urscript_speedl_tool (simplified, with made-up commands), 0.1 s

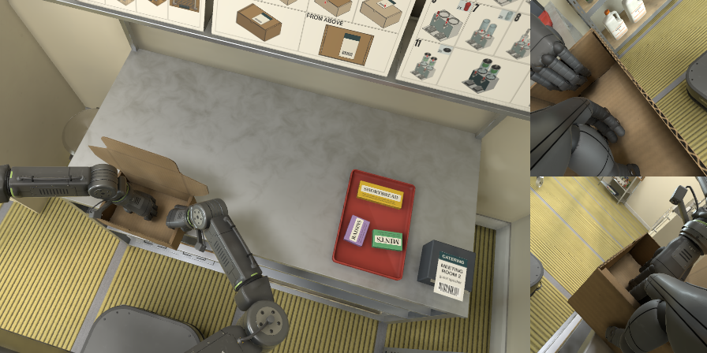R -215 1074 289, -2 100 0, -98 -2 22, 4, tips 12 32 102, 15 48 104, 3 48 102, -10 53 101, -23 51 92. L -348 1088 337, -29 95 8, -92 -30 24, 35, tips 13 -15 105, 17 -63 105, 3 -63 105, -11 -64 102, -23 -65 91. Base. Camera 1829, 2 92 39, 100 -2 0

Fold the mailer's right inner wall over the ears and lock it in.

right: speedl(in_tool([-0.011, 0.005, 0.010, 0.34, -0.01, 0.03]), a=5)
right: rq_move(253)
right: set_thumb([0.000, 0.000, 0.000])
right: set_index([0.000, 0.000, 0.000])
right: set_middle([0.000, 0.000, 0.000])
right: set_ring([0.000, 0.000, 0.000])
right: set_little([0.000, 0.000, 0.000])
left: speedl(in_tool([0.000, 0.003, 0.001, 0.00, 0.00, 0.00]), a=5)
left: rq_move(108)
left: set_thumb([0.000, 0.000, 0.000])
left: set_index([0.000, 0.000, 0.000])
left: set_middle([0.000, 0.000, 0.000])
left: set_ring([0.000, 0.000, 0.000])
left: set_little([0.000, 0.000, 0.000])
set_base([0.000, 0.000, 0.00])
